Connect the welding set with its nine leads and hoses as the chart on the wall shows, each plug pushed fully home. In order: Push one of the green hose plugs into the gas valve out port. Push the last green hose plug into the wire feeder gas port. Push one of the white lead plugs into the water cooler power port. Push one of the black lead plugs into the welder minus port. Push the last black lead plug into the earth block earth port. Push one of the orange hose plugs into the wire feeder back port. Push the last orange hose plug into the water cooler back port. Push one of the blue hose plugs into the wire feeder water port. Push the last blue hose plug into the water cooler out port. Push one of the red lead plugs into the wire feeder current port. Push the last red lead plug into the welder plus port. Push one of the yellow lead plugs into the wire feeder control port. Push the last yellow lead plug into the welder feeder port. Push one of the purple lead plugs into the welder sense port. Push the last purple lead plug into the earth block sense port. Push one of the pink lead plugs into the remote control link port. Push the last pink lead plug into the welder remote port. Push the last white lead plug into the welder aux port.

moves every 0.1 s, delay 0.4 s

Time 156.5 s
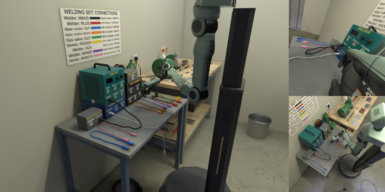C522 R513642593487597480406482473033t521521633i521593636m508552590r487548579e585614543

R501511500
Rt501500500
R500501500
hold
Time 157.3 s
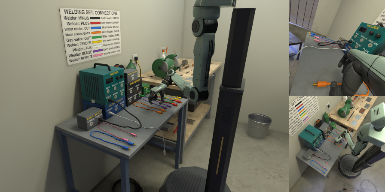C522 R522654595489597480408482464035t520519635i520594637m508552590r487548579e586614542

R502523493
R502526492
R501523494
R501516498
R500510500
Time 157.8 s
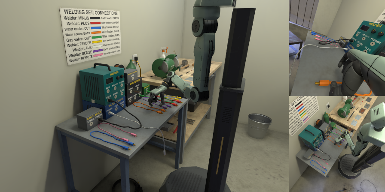C522 R522660593489597480408482464035t520519635i520594637m508552590r487548579e586614540

R500507499
R499506497
R498506496
R496505494
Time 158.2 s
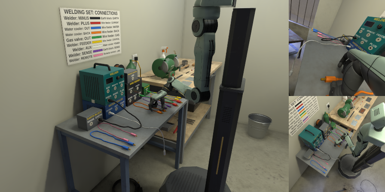C522 R522667591489597480408483464035t521519635i520594637m508552590r487548579e587613539

R494504491t499499500
R492504488
R491503487
R491500488
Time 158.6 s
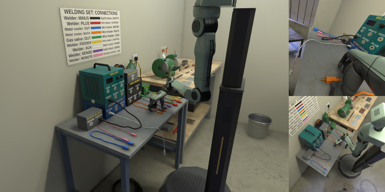C522 R521668590491598482408485464035t521519635i520594637m508552590r487548579e588613538

R492498489
R494491492
R497483496t501500500
R500481500
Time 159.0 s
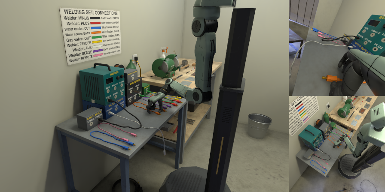C522 R517669585490598481408483464036t520518635i520594637m508552590r487548579e589613536

R501483501
R500490501
hold
R500500500
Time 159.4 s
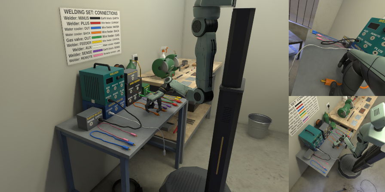C522 R516663583489598481408483464036t520518635i520594637m508552590r487548579e590613535

hold
hold
R497496503
R494492506
R490485511
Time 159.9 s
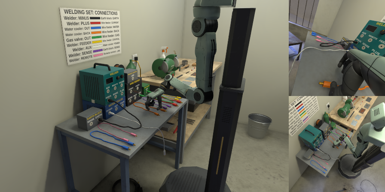C522 R516660583489597480408482464036t521518635i520594637m508552590r487548579e590613535

R486479515
R484477517
R485478517
R489483513
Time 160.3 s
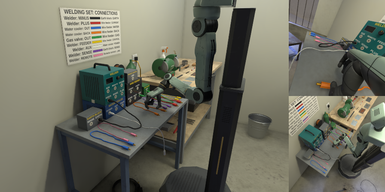C522 R513657586489597480408482464036t521518635i520594637m508552590r487548579e588613538

R493489508
R496495504
hold
hold
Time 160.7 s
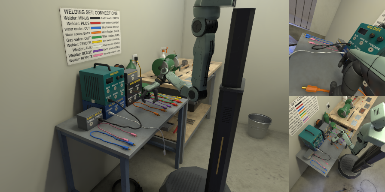C522 R507648593489597480408483464036t521518635i520594637m508552590r487548579e583614547

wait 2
R500498500
R500493500e500493499
R500485500e501484499
R501479500e500479499
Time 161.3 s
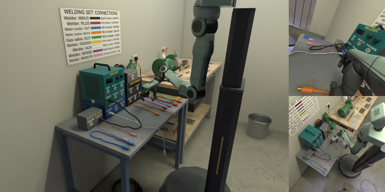C522 R506646594489597480408482464036t521518635i520594637m508552590r487548579e582614549

R501474500e500479500
R500475500e500479500
R499478500e500479500
R500480499e500479500
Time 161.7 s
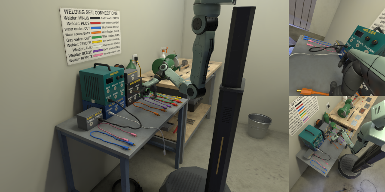C522 R507640594489597480408482465036t521518635i520594637m508552590r487548579e583608549

R500480500e500480500
R500480500e500480500
R500480500e500480500
R500481500e500480499
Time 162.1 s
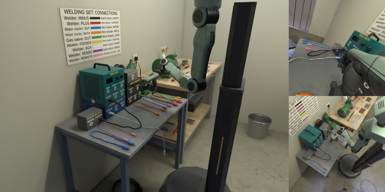C522 R507630594489597480408482464036t521518635i520594637m508552590r487548579e582599549

R500485500e501480499
R500491500e501485498
hold
hold
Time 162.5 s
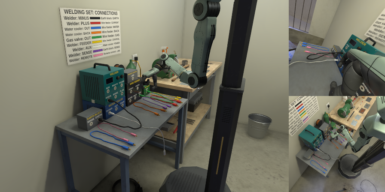C522 R507621594489597480408482464036t521518635i520594637m508552590r487548579e582590549

hold
hold
R503506498499499499500t501503497i501498497
R507514496498497497500t501506494i501495494
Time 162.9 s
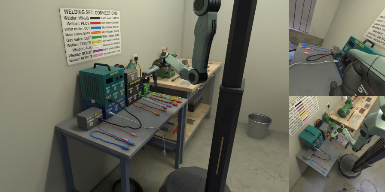C522 R507619594489597480408482465036t521518635i520594637m508552590r487548579e583586549

R510524494496495495500t502509494i502492494
R512533492494493493500t501510497i502491497
R514541492493491491500t500500502i500499500
R514546492492490489500t500507497i501493497m500500497r500500498
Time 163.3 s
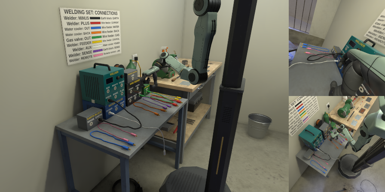C522 R508622593491597479409484463032t521521632i521591634m508552590r487548579e583586548

R512546492492489488500t500496499i500498500m501500500r500500501
R511543493493489488500t500500498i500496500m500500501r500500501
R511539494494490489500t500501501
R509536495495491490500
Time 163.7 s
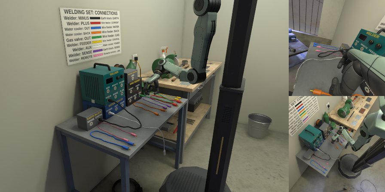C522 R515639589507594467412490453022t522528630i522585630m508552589r487548579e580586553

R507527496496493493500t500503500i500499500
R505517497498496496500t501508497i502491497m500500497r500500498
R502508499500498498500t500501500i500499500m500500499r500500499
Ri500502501r500500501
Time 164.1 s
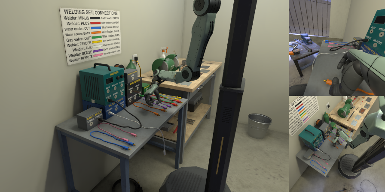C522 R520657585528587460420498440018t522530629i523581630m508552590r487548580e572584563

R500500500m500500502r500500501
Rt500499500m500500501
hold
hold
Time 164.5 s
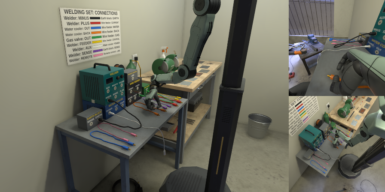C522 R521662585534585459423500437013t522533628i523578630m508552589r487548579e570583566

R500504499
R500509499
R501514499
R501517499
R500516500
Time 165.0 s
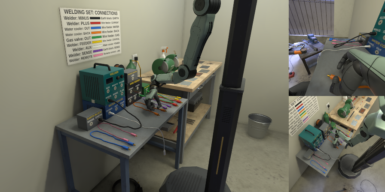C522 R521662584533585460423500437015t522532628i523581631m508552590r487548580e570583566

R499513501
R500510500
R500506500
hold
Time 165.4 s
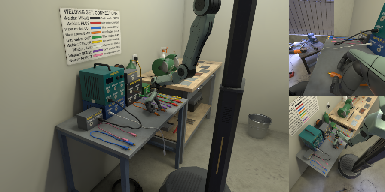C522 R522668584534585459423500437015t522532628i523581631m508552590r487548580e568582569

R500501500
hold
hold
hold
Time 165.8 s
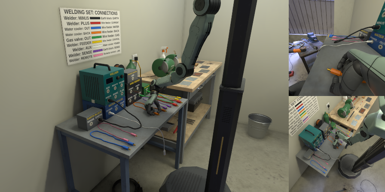C522 R522672584533585459423500437015t522532628i523581631m508552589r487548580e566581571

Rt500503500i500496500
Rt500505500i500495500
Ri500495500
Ri501495500
Ri501495500
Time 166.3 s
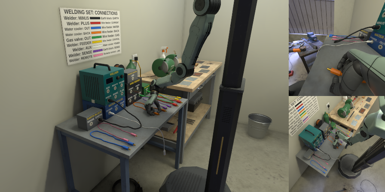C522 R522672584533585460423500437014t522532628i523580631m508552589r487548580e567581570

Rt500501500i501495500
Rt499502500i500495500
Rt500503499i500496498
Rt501513495i502487493m500500497r500500497
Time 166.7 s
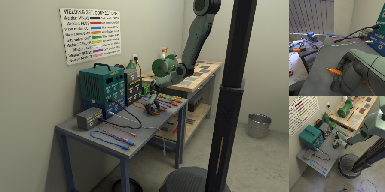C522 R522672584533585460423500437007t523537629i524573631m508552589r487548580e567581570

Rt503522489i505479487m500500496
R500498500t503524487i505477486r500500496
R500494500t503522488i505479487m500500496r500500497
R500487499t502518491i504483490m500500496r500500497
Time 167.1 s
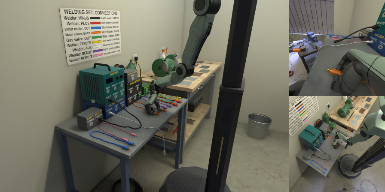C522 R522672584533585460423500437004t522538628i524570630m508552589r487548579e567582570

R500480499t502514494i503487493m500500496r500500497
R501480499t501512495i502488494m500500496r500501497
R500485500t502514494i503486493m500500496r500501497
R500491500t502517492i502483491r500501497
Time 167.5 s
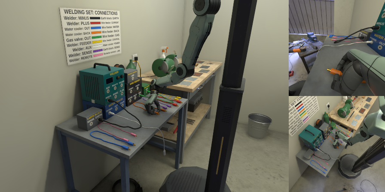C522 R522669584533585460423500437002t522539628i524569630m508552583r487549574e568582569

Ri503484491m500500497r500501497
Rt502512495i500488494m500501497r500501497
Rt503511495i499489494
Ri501489494m500502499r500501498
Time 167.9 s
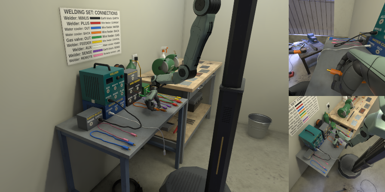C522 R522662584533585460423500437002t522539628i527569631m508552578r487550571e570583565

hold
R500498500499501499500
R500493501498504499500
R501487503497508499500
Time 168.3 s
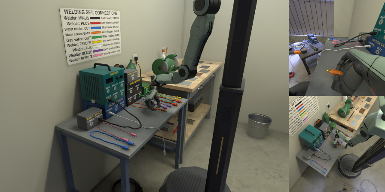C522 R522662584533585460423500437004t521539628i525569631m508554575r487551568e570583566

R503477504494514499500
R504468504491519498500
R505461505489524498500t503513494i503488493r500500501
R506456506488527499500t503516493i503485492
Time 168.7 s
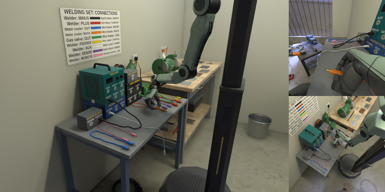C522 R522659584532584455419500442004t521538628i524569631m508555576r487551567e571583565

R506455505487527500500t504518492i503483490
R506455505487527501500t504520490i501481488
R506455505486527502500t505522488i502479486
R505453505485526503500t505524487i505478485
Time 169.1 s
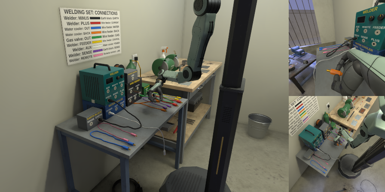C522 R523642586513575435404494474004t521539628i527569631m508555576r487551567e578585558

R505451507484524503500
R504448508481520502500
R503443509477516502500
R502440511473513503500
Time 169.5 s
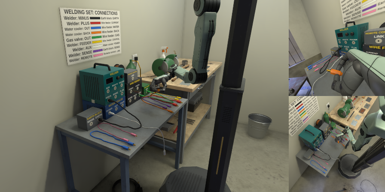C522 R524621588481561423402490516003t521539628i524569630m508555576r487551568e584586547

R502438513471511504500
R501436513471509505500
R501435512472508506500
R500434512474508506500
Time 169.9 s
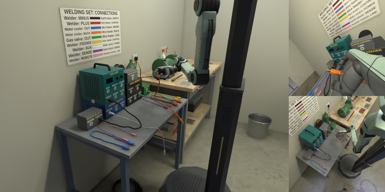C522 R525595592457534416410496544003t521539628i525569631m508555576r487551568e584586543

R498432512477507505500
R495429511481506505500
R491428509486504505500
R486427506489503505500
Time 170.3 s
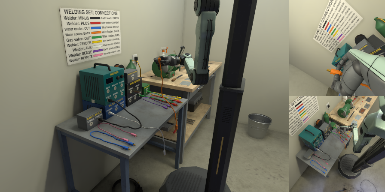C522 R525565597444496417417509555003t521539628i525569631m508555576r487551568e584586543

R482426500490503504500
R480428495490503504500
R478434488491501503500
R477445482492498503500
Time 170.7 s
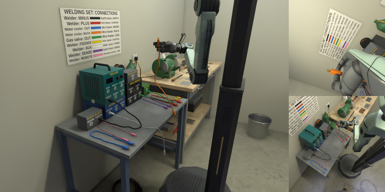C522 R521533601440475424420516558003t521539628i525569631m508555576r487551568e584586550

R478461478494493502500
R479476475496488501500
R480490472498486501500
R480501470499487500500
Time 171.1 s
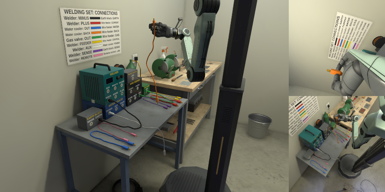C522 R511505597441464428419519556003t521539628i525569631m508555576r487551568e581585560

R480508470500490499500
R479515471502495498500
R478526473504502496500
R477537476505507494500
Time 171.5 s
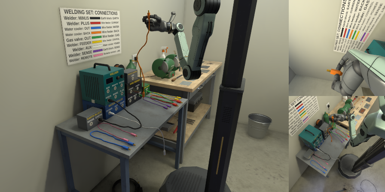C522 R503499585456461419410520539003t521540628i525569631m508555576r487551568e577584565

R477548481506512492500
R479555487508515490500
R483557495508516488500
R486557505506515486500
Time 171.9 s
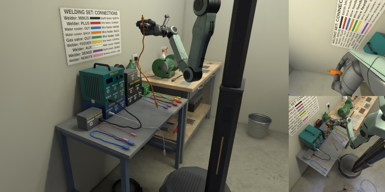C522 R493510574455466418411523539003t521540628i525569631m508555576r487551568e579586554

R490558516504513482500
R492558526503512479500
R494558533501510477500t504523489
R496557535500510477500
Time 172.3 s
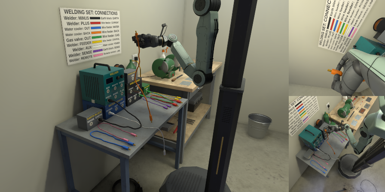C522 R484535572433483427427532560003t522540628i525569631m508555576r487551568e591586538

R498556535500511477500
R501555533501512477500
R506555532505514478500
R510554531508516478500
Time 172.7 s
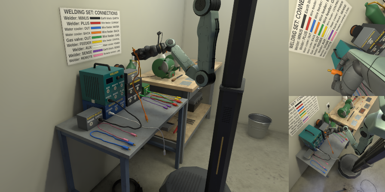C522 R481561586421507439451552570003t521540628i525569631m508555576r487551568e590586538

R513553529509517478500
R515552528510517478500
R516553527510518477500
R516554526510518477500
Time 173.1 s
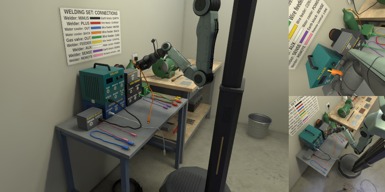C522 R484587601417536457485560579003t521540628i525569631m508555576r487551568e589586540

R514553523511517479500
R513551520513516480500
R512550517515515481500
R511549515516513483500
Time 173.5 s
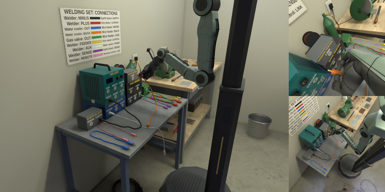C522 R492612615427566484525548584003t521540628i525569631m508555576r487551568e590586540

R510545513516511485500
R507539511514510486500
R505536510512509486500
R501533510510507488500
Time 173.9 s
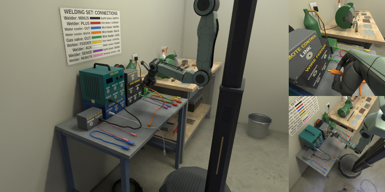C522 R499635624448585513553520582003t521539628i525569631m508555576r487551568e588586543

R497530511507506491500
R493527512506505493500
R486523513504503495500
R481519513502502497500
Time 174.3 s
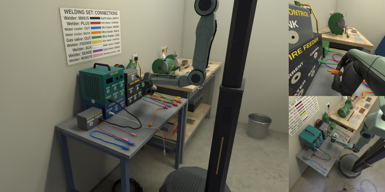C522 R502651630469589535565493576003t521539628i525569631m508555576r487551568e579586548

R482513511500501499500
R485507508
R491503505
R495500503
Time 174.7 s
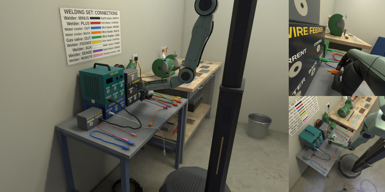C522 R497662636479588542568482571003t521539628i525569631m508555576r487551568e563583555

Rt505521490i504479486r500501499
Rt504517492i503483489m500500499
Rt504513495i503487492m500500498r500501498
Rt503510496i501489493
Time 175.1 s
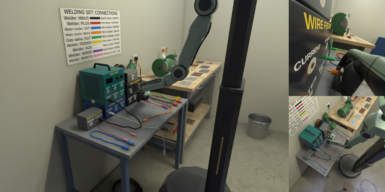C522 R493664639479588542568483571003t521539628i525569631m508555576r487551568e556581559

R500500500m500499500r499500500
Rm500500501
hold
hold
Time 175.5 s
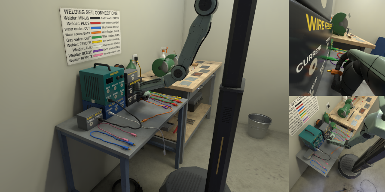C522 R492664639479588542568483571004t522539628i528569631m508555574r487553566e556581559

R499500500499500498500
R499500501498500496500
R497500501497500495500
R496500502497500495500
